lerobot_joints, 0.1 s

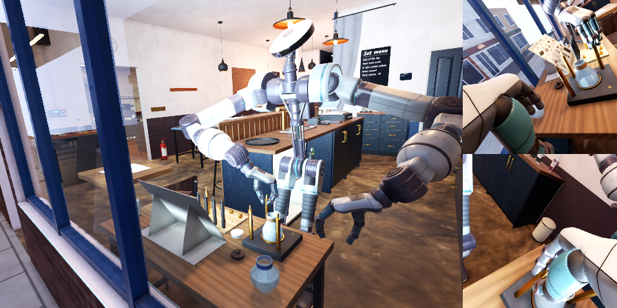R joints 77 32 -97 108 95 -51 -51, 439 83 880, -1 2 -100, -46 89 3, 5, tips 20 45 153, 33 72 154, 8 68 154. L joints 31 74 -43 94 128 -44 -78, 568 431 892, 13 -23 -96, -47 84 -26, 68, tips 21 -14 153, 34 -102 155, 9 -102 154. Torso joints 554. Base. Camera 1310 658 1338, -73 -65 -22, -65 76 -6
{"right_j1.pos": 77.4, "right_j2.pos": 31.7, "right_j3.pos": -96.5, "right_j4.pos": 108.0, "right_j5.pos": 94.9, "right_j6.pos": -50.7, "right_j7.pos": -50.9, "right_grip.pos": 4, "right_thumb_x.pos": 19.7, "right_thumb_y.pos": 45.0, "right_thumb_z.pos": 152.9, "right_index_x.pos": 33.5, "right_index_y.pos": 72.1, "right_index_z.pos": 154.2, "right_middle_x.pos": 8.3, "right_middle_y.pos": 68.0, "right_middle_z.pos": 153.5, "left_j1.pos": 31.3, "left_j2.pos": 74.1, "left_j3.pos": -42.8, "left_j4.pos": 93.5, "left_j5.pos": 128.3, "left_j6.pos": -43.7, "left_j7.pos": -78.2, "left_grip.pos": 57, "left_thumb_x.pos": 21.3, "left_thumb_y.pos": -14.0, "left_thumb_z.pos": 153.2, "left_index_x.pos": 33.7, "left_index_y.pos": -102.0, "left_index_z.pos": 154.6, "left_middle_x.pos": 8.7, "left_middle_y.pos": -102.2, "left_middle_z.pos": 154.5, "t1.pos": 553.7, "forward.pos": 0.0, "left.pos": 0.0, "turn_left.pos": 0.0}

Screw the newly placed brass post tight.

{"right_j1.pos": 72.0, "right_j2.pos": 35.8, "right_j3.pos": -92.6, "right_j4.pos": 114.0, "right_j5.pos": 77.4, "right_j6.pos": -45.4, "right_j7.pos": -26.6, "right_grip.pos": 0, "right_thumb_x.pos": 23.0, "right_thumb_y.pos": 63.6, "right_thumb_z.pos": 146.6, "right_index_x.pos": 32.2, "right_index_y.pos": 64.0, "right_index_z.pos": 151.7, "right_middle_x.pos": 8.1, "right_middle_y.pos": 62.0, "right_middle_z.pos": 150.8, "left_j1.pos": 31.2, "left_j2.pos": 74.1, "left_j3.pos": -42.8, "left_j4.pos": 93.5, "left_j5.pos": 128.2, "left_j6.pos": -43.7, "left_j7.pos": -78.1, "left_grip.pos": 57, "left_thumb_x.pos": 21.3, "left_thumb_y.pos": -14.1, "left_thumb_z.pos": 153.3, "left_index_x.pos": 33.6, "left_index_y.pos": -102.2, "left_index_z.pos": 154.6, "left_middle_x.pos": 8.6, "left_middle_y.pos": -102.2, "left_middle_z.pos": 154.5, "t1.pos": 553.9, "forward.pos": 0.2, "left.pos": 0.1, "turn_left.pos": 0.0}
